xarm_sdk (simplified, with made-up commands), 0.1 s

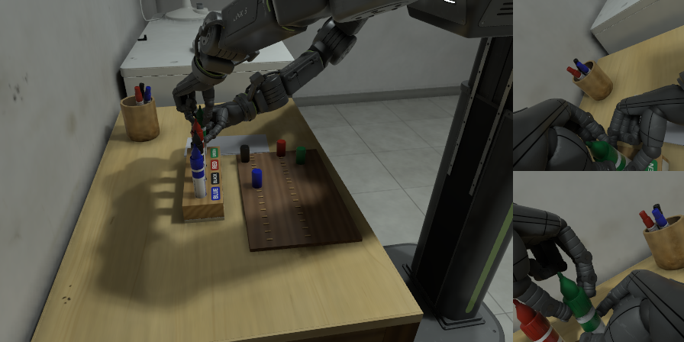R 563 -38 828, 47 82 -34, 87 -50 0, 8, tips 14 25 104, 13 52 105, 6 38 53, -8 36 47, -19 35 43. L 560 -37 870, -2 0 -100, -69 72 1, 15, tips 12 -26 104, 20 -54 105, 5 -53 106, -8 -34 53, -17 -33 48. Base. Camera 555 682 1195, -13 -83 -54, -99 16 -1
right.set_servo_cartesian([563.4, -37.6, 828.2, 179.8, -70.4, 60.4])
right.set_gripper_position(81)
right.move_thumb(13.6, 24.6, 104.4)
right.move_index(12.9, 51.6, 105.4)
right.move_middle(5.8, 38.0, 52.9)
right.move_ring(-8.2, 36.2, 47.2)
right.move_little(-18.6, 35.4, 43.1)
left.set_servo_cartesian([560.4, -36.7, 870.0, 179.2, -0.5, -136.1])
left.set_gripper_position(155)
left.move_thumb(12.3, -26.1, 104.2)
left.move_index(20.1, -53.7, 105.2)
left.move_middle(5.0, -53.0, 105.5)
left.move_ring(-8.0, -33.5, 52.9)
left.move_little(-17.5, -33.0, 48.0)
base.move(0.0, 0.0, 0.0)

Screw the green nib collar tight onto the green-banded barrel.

right.set_servo_cartesian([563.3, -37.9, 828.4, 179.9, -70.3, 60.4])
right.set_gripper_position(0)
right.move_thumb(14.8, 33.0, 102.2)
right.move_index(14.6, 43.3, 103.5)
right.move_ring(-8.2, 36.3, 46.9)
right.move_little(-18.3, 35.4, 43.1)
left.set_servo_cartesian([562.6, -36.9, 871.5, 180.0, 3.9, -164.1])
left.set_gripper_position(2)
left.move_thumb(13.1, -37.8, 100.7)
left.move_index(19.1, -45.7, 103.1)
left.move_middle(4.6, -45.8, 102.8)
left.move_ring(-8.1, -33.5, 51.0)
left.move_little(-17.6, -33.0, 46.2)
